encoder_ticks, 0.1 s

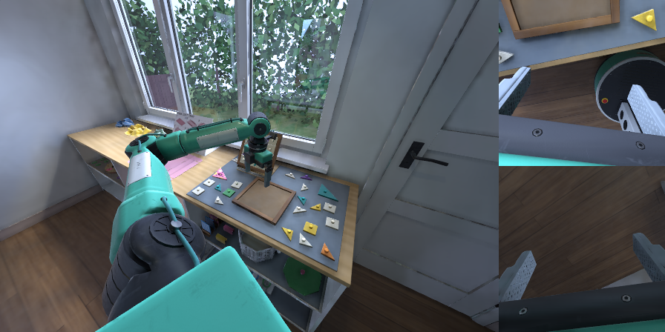R joints 108 86 -99 116 -84 98 -150, 441 -484 1028, -1 0 -100, 0 100 0, 110. L joints 56 85 -44 117 93 -102 31, 440 477 1031, 0 0 -100, 0 -100 0, 110. Torso joints 614. Base. Head 54 33. Camera 105 68 1425, 49 67 -55, 81 -59 0
3278,3030,924,3368,1088,3166,342,110,2689,3016,1546,3375,3109,885,2399,110,614,0,0,2048,2659,2428

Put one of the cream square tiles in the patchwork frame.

3278,3025,925,3369,1088,3168,347,110,2687,3017,1544,3370,3109,889,2393,110,614,9,20,2061,2659,2428
